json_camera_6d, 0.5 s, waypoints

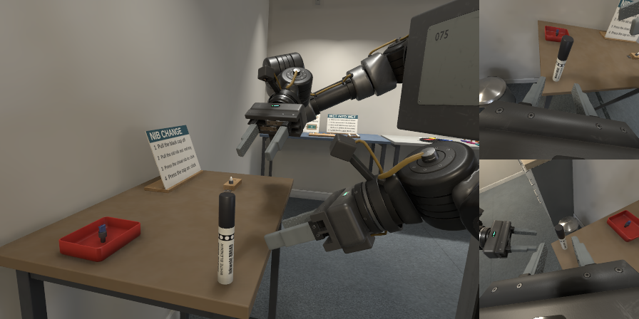R 30 -16 539, -45 68 -58, -85 -13 51, 48. L 64 106 430, -76 38 54, 52 -15 84, 52. Base. Camera 300, 3 -98 -19
{"right": {"position": [0.030, -0.016, 0.539], "rotation": [-0.276, -0.720, -0.636, -0.849, -0.128, 0.513], "gripper": 0.048}, "left": {"position": [0.064, 0.106, 0.430], "rotation": [-0.399, -0.914, 0.079, 0.520, -0.154, 0.840], "gripper": 0.052}, "base": [0.000, 0.000, 0.000]}

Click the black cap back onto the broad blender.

{"done": true}
